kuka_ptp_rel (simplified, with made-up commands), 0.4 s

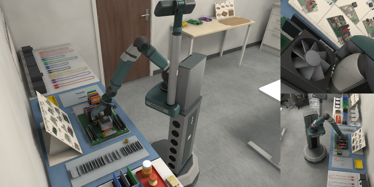R joints -61 33 116 -6 0, 307 485 54, 0 0 -100, 48 88 0, 7, tips 15 32 124, 15 65 126, 7 43 74. Torso joints 602. Base. Camera -608 1209 1064, 50 -65 -57, -80 -61 -1

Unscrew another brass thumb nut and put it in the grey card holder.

PTP_REL {A1 2.31, A2 1.42, A3 -2.77, A4 1.53, A5 -0.09}
GRIP(5.6)
SET_index({index_x 0.1, index_y 0.1, index_z -0.3})
